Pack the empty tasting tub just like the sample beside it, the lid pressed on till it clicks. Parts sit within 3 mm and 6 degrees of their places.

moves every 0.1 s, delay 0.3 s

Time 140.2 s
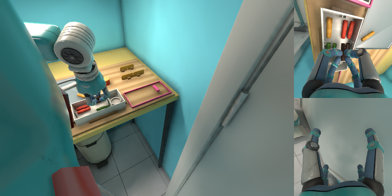C543 R578638178547567557586479454126t500427623i572500623m500572623r428500623e513542142 L455579336486596526402484507015t500513621i511500620m500484622r485500621e391515315 E552543

L500500501
L500503502499500499500
L500507503
L500507502500499499500
L501505501
L500503500500500500500
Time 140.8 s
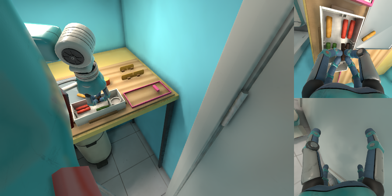C543 R578638178547567557586479454126t500427623i572500623m500572623r428500623e513542142 L454580337487596525401485507015t500513621i511500620m500484622r485500621e391515315 E552543

L500501500
Lt500502501i502500501m500502499r502500500
Lt500506502i507500502m500498500r497500501
Lt500508502i510500503m500495501r494500502
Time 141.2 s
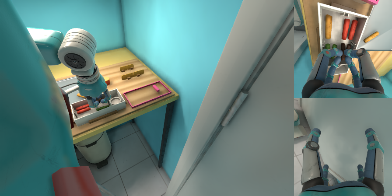C543 R578638178547567557586479454126t500427623i572500623m500572623r428500623e513542142 L455583337487596525401485507015t500513621i511500620m500484622r485500621e391516314 E552543

Lm500495501r494500501
Lm500496501
hold
Lm500499500
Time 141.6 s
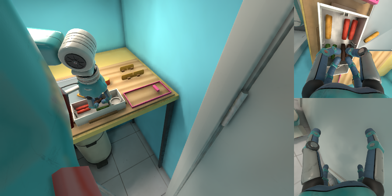C543 R578638178547567557586479454126t500427623i572500623m500572623r428500623e513542142 L455583337487596525401485507024t500519623i517500622m500481622r481500623e391516314 E552543

Li501500500
hold
hold
L500496500
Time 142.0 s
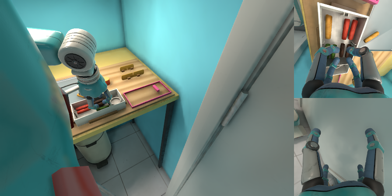C543 R578638178547567557586479454126t500427623i572500623m500572623r428500623e513542142 L455583337487596525401485507029t500521623i520500623m500478623r478500623e391516314 E552543

L500493500t500505500i505500500m500496500r496500500
L501491501500497499500t500513500i513500500m500487500r487500500
L502491503499494498500t500518500i518500500m500482500r483500500
L503490505498491496500
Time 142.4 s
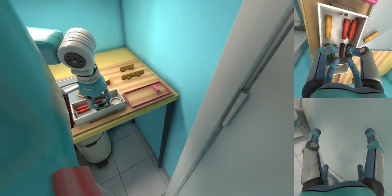C543 R578638178547567557586479454126t500427623i572500623m500572623r428500623e513542142 L455582337487596525401485507029t500521623i521500623m500478623r478500623e391516315 E552543

L503490507498490493500
L503491508498488490500r496500500
L503492508498488487500m500499500
L503494508498487483500
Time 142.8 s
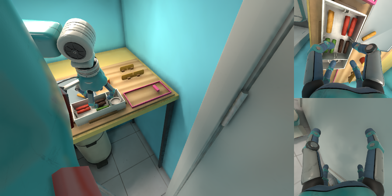C543 R578638178547567557586479454126t500427623i572500623m500572623r428500623e513542142 L456578339489597522401489497063t500539623i537500623m500462623r463500623e391516315 E552543

L503496508498487479500
L502498508499487476500
L502500508500486474500
L502501507502486473500
